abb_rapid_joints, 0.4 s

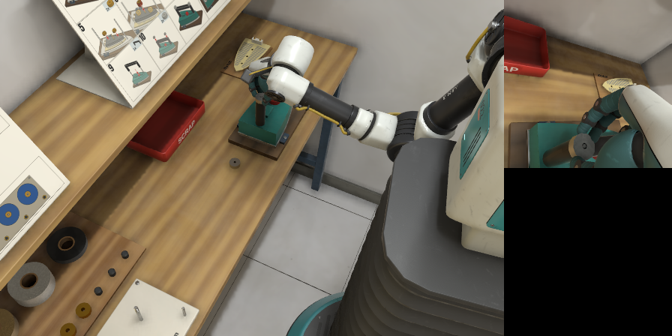R joints 12 8 101 -18 -85 41, 472 -343 170, -1 0 -100, 72 -70 0, 22, tips 15 28 124, 23 65 125, 6 64 124, -10 40 64, -21 39 58. Torso joints 457. Base. Camera 242 524 1035, 17 -59 -79, -96 -29 1
MoveAbsJ [11.6,7.8,100.9,-17.6,-85.5,41.3], vmax, fine, tool0;
g_MoveTo 22.2;
Set_thumb [15.4,27.5,123.9];
Set_index [23.4,65.1,124.8];
Set_middle [6.4,64.4,124.1];
Set_ring [-9.7,40.2,64.1];
Set_little [-20.9,39.4,57.8];
Set_torso [457.1];
Set_base [0.0,0.0,0.0];

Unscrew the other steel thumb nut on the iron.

MoveAbsJ [6.5,21.9,107.4,14.9,-76.7,13.4], vmax, fine, tool0;
g_MoveTo 6.4;
Set_thumb [16.8,47.7,117.2];
Set_index [22.5,55.6,122.2];
Set_middle [5.6,55.8,121.0];
Set_ring [-9.6,40.1,59.8];
Set_little [-20.9,39.4,55.1];
Set_base [-0.1,0.1,0.0];
